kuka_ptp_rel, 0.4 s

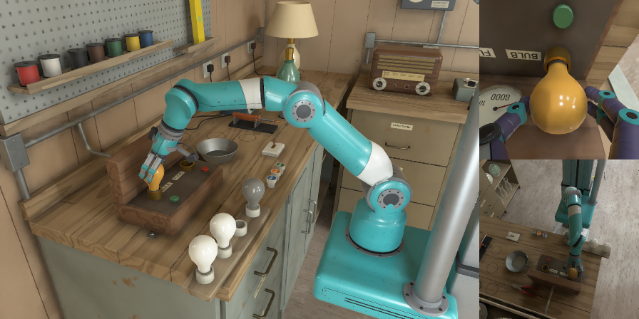R joints -18 40 56 -23 67 -97, 618 165 1024, 45 7 -89, -15 99 0, 54, tips 0 -36 122, 10 33 123, -10 33 123. Torso joints 503. Camera 89 834 1500, 35 -81 -47, -92 -39 0

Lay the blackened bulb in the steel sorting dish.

PTP_REL {A1 -0.38, A2 -6.47, A3 3.39, A4 -1.27, A5 3.77, A6 -1.11}
GRIP(76.4)
SET_thumb({thumb_x 0.0, thumb_y -8.5, thumb_z 0.0})
SET_index({index_x 0.0, index_y 10.5, index_z 0.0})
SET_middle({middle_x 0.0, middle_y 10.5, middle_z 0.0})
